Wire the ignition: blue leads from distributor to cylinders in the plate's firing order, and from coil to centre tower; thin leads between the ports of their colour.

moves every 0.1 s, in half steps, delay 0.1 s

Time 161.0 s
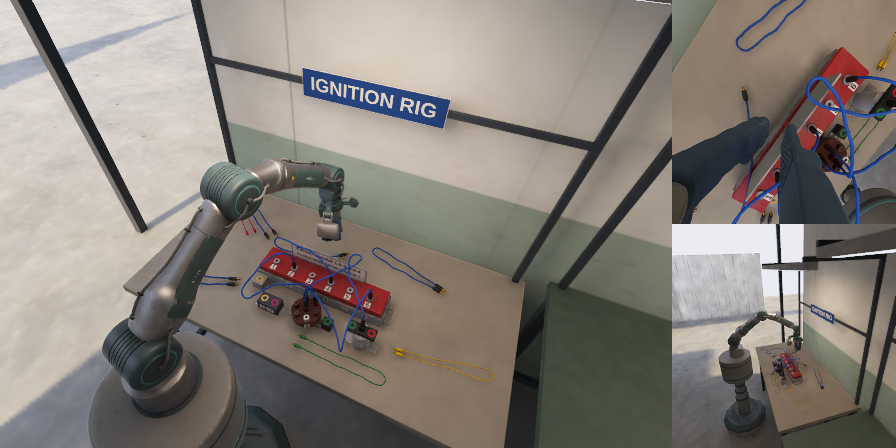C546 R505739467513599492493493401020e443633405

R510522543491468483500
R510522543491466483500
R510520545491466483500
R510518545491468483500
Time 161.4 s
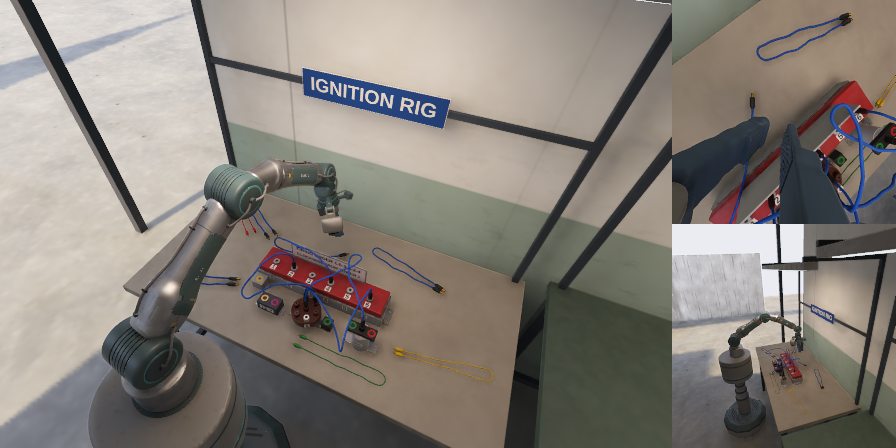C546 R507744477527596489515485402020e442640412

R508520545491468483500
R510520543491468481500
R510520545491466481500
R510522545491466483500
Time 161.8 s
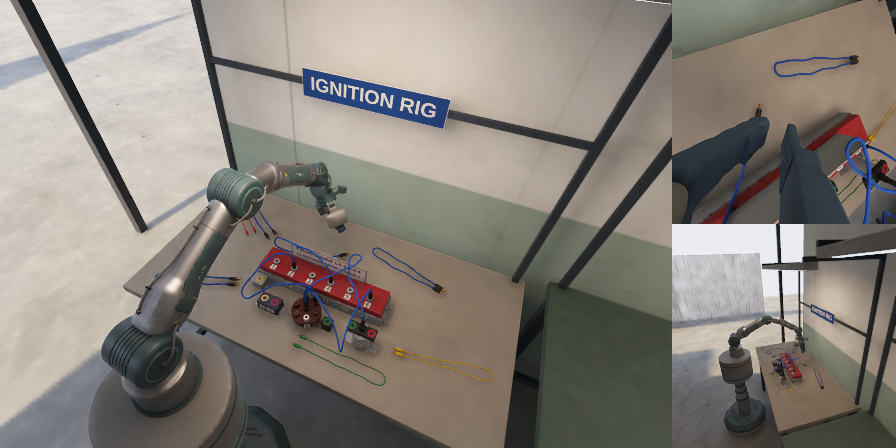C546 R510749486540591490535475410020e440648419

R510530543491468483500
R508552533493470485500
R506576519494472487500
R501588508496480491500
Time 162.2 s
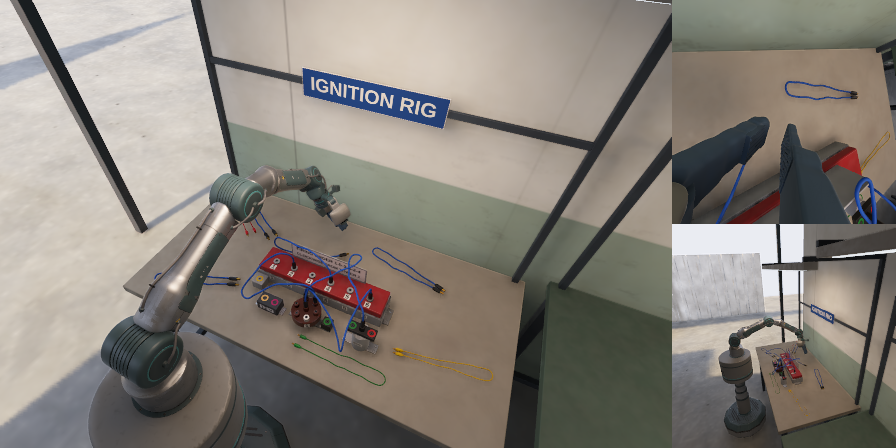C546 R512756495552585494551464422020e439657424

R498582502497490492500
R498550498499496496500
hold
hold
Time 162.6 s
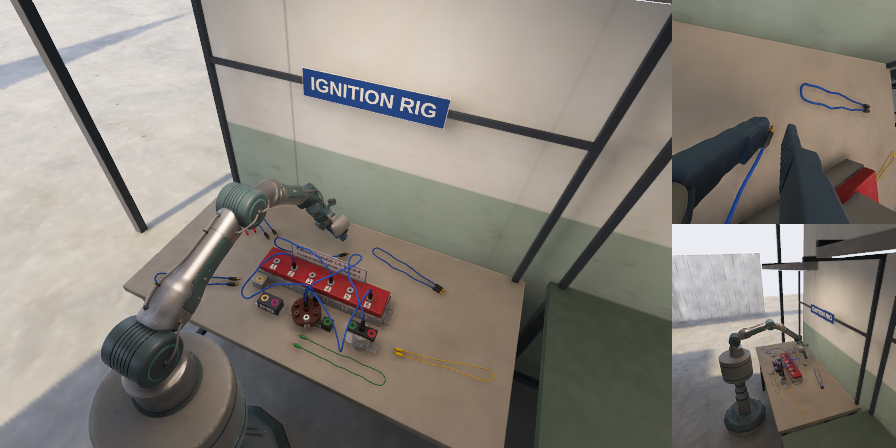C546 R513773497556583497556459428020e439666428

hold
R497498496
hold
R499508496500502500505
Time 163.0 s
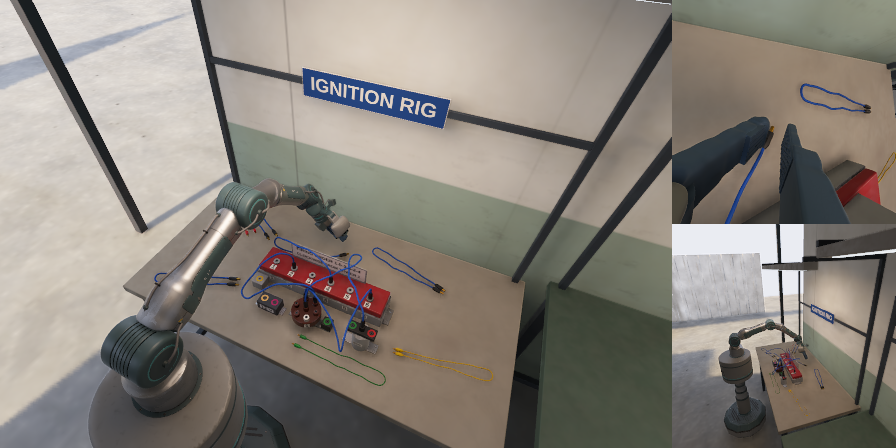C546 R513772497556583497556459428020e439666428

R503524495500504498500
R505540493500504498500
R507540493502504498500
R505528493502504498500
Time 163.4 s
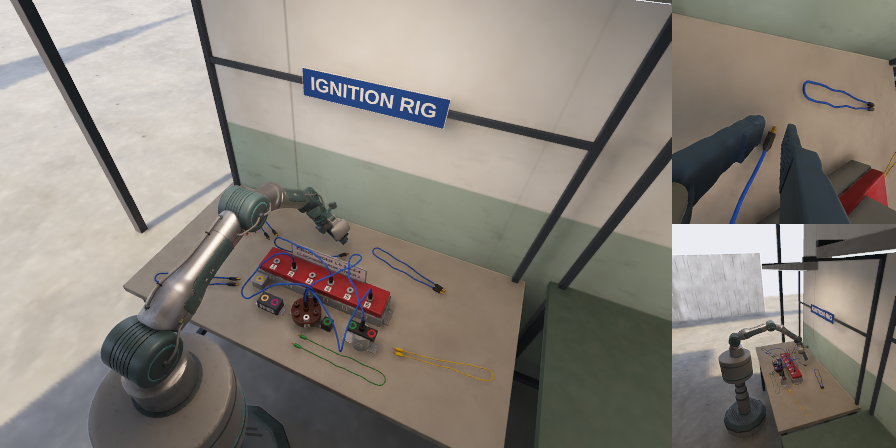C546 R514777496557582496555459427025e440670429

R501510496
hold
hold
hold
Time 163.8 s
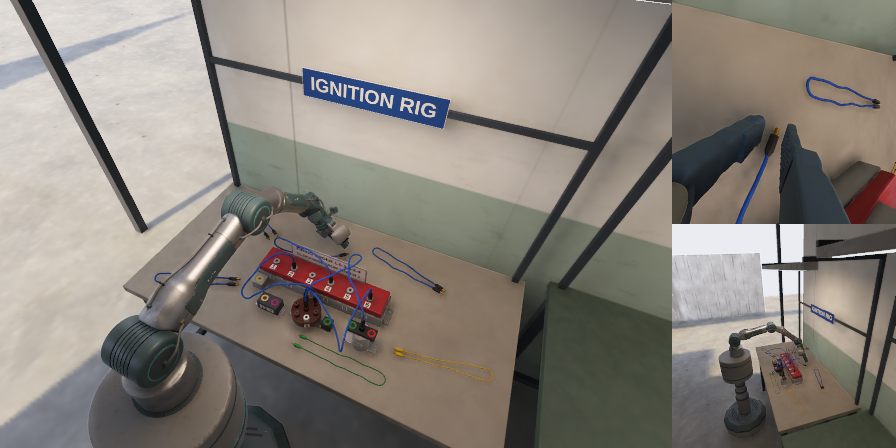C546 R514781496558582495553459426025e441674430

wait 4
R500510488500506500500
R504526479500514500500
R508538474498516500500
R506536477500516500500
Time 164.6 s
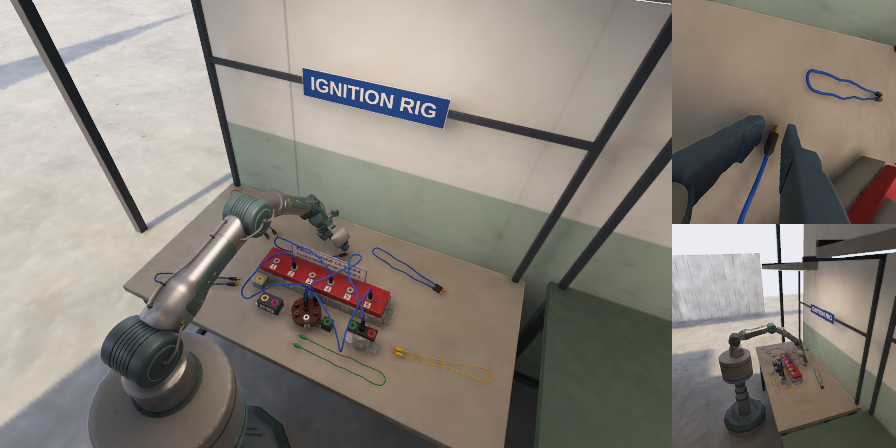C546 R515785493557582492548459423025e441676430

R498522480
R492508487
R490498492
hold
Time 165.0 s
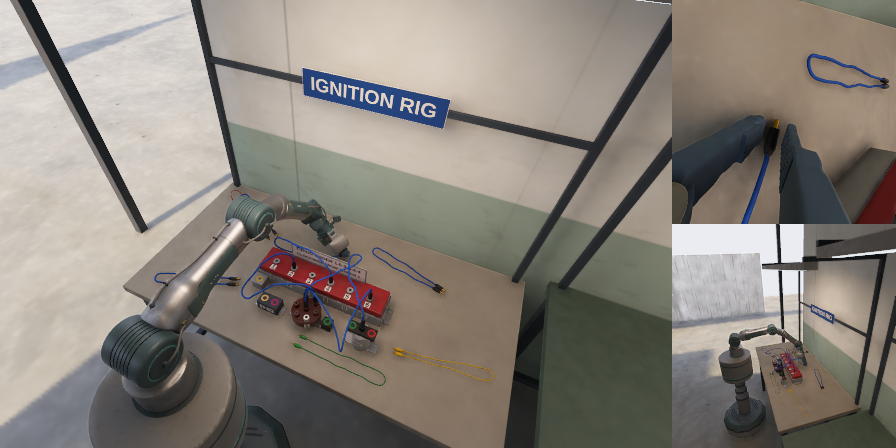C546 R515790490556582489544459420025e442680430

hold
hold
R496500501499498496494
R492502503501498494500
R492500501501498496500
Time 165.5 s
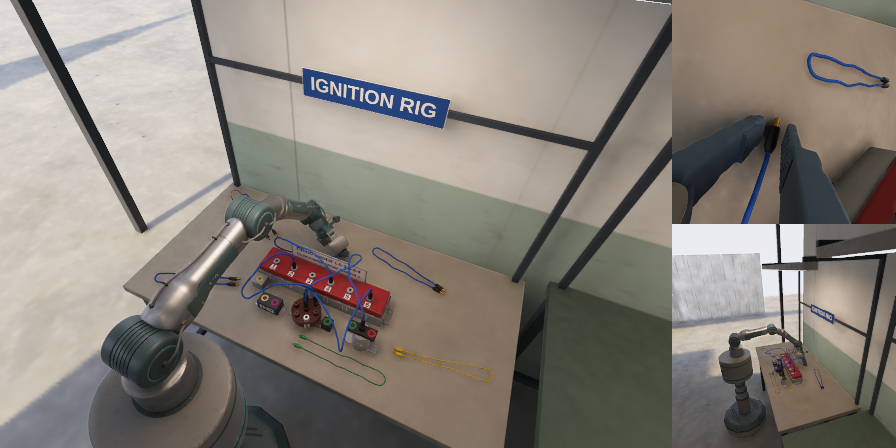C546 R515790490557581489544459420023e442680430

hold
hold
R498498498
R498498498500500500481
hold
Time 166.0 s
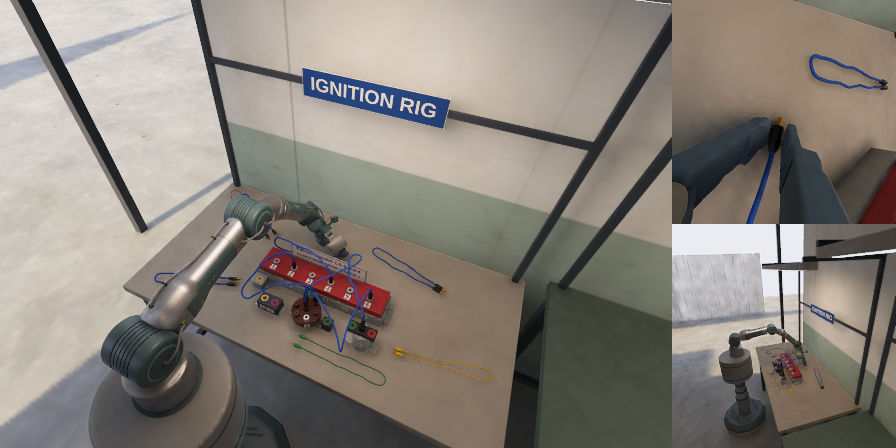C546 R514791491558581490544458421018e441680431

hold
hold
hold
hold
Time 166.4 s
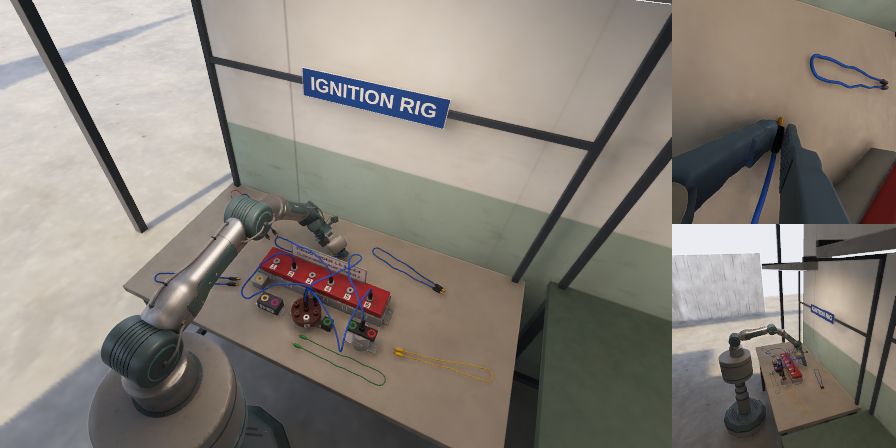C546 R514791491558581490544458421010e441680431

hold
hold
hold
hold
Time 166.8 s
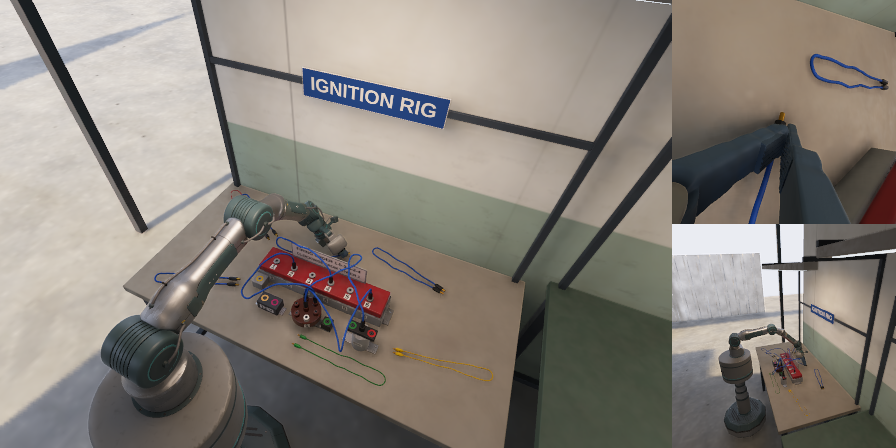C546 R514791491558581490544458421000e441680431

hold
R498492498
R498488498500500500525
R499484496
R499484494
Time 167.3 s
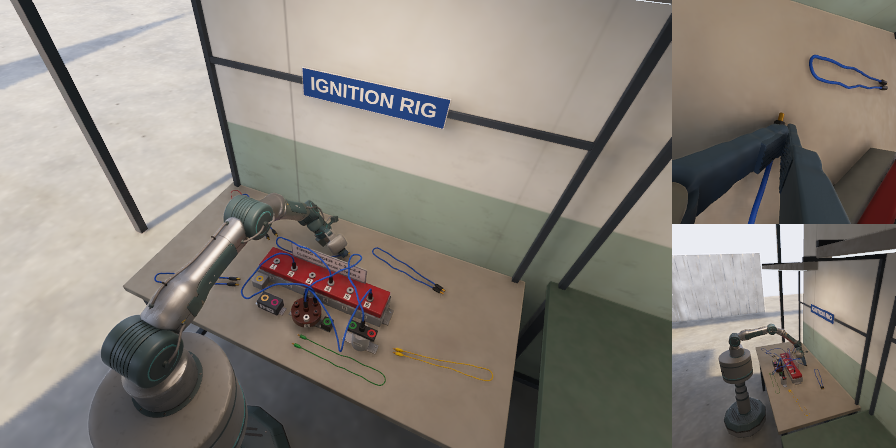C546 R514790491558581490544458421000e441679431

hold
hold
hold
R507500503502492502500
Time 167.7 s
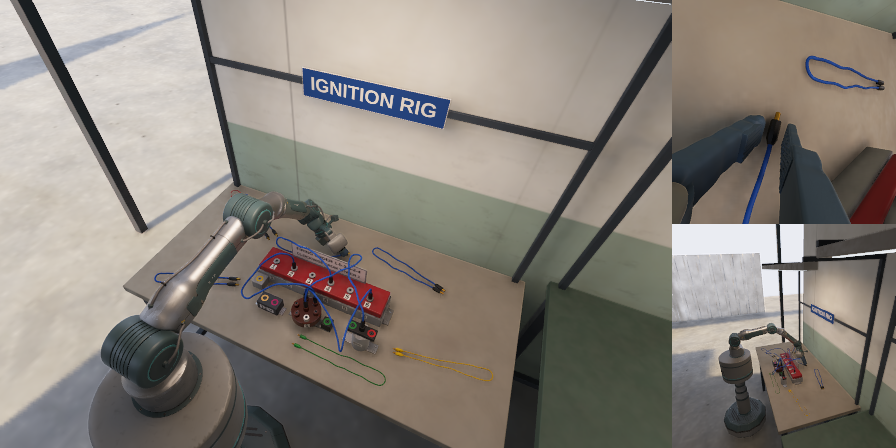C546 R514788490558581490544458421025e441678430

R511506506504486501500
R509510504502488502500
R500510502502494500475
R498508498
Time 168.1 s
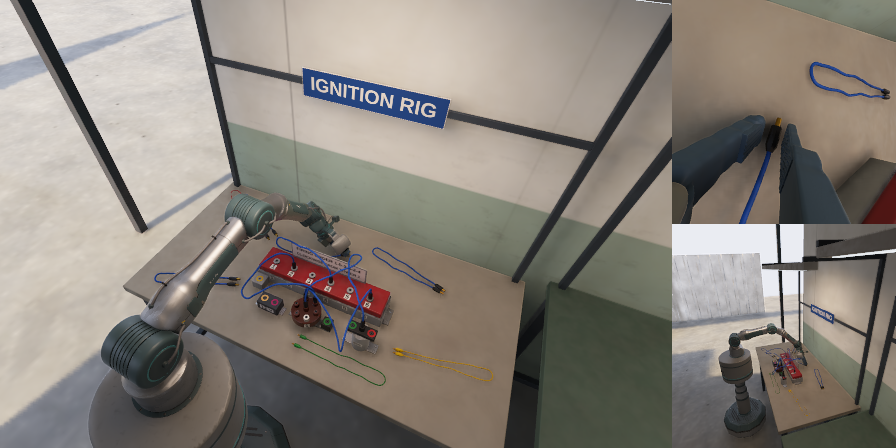C546 R516790491558581495550460423025e442678430

R498508498500500500500
hold
R498500498
hold
